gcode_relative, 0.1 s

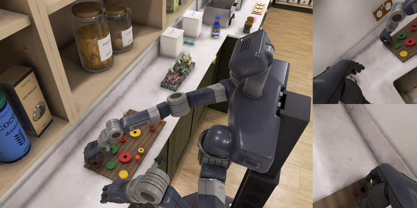R 596 277 32, 0 0 -100, 81 58 0, 18, tips 15 24 124, 16 69 125, 6 44 70, -10 40 63, -21 39 56. L 299 458 259, 0 0 -100, -100 0 0, 96, tips 15 12 123, 21 -106 124, 4 -106 125, -13 -107 122, -28 -104 102. Base. Camera 37 760 1047, 32 -66 -68, -90 -44 0

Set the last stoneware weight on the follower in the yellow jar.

T1 G91 G1 X0.2 Y0.6 Z5.3 A0.0 B0.0 C0.0 S2.9
T1 M100 (middle) 0.0 0.0 -0.9
T1 M100 (ring) 0.0 -0.1 -1.4
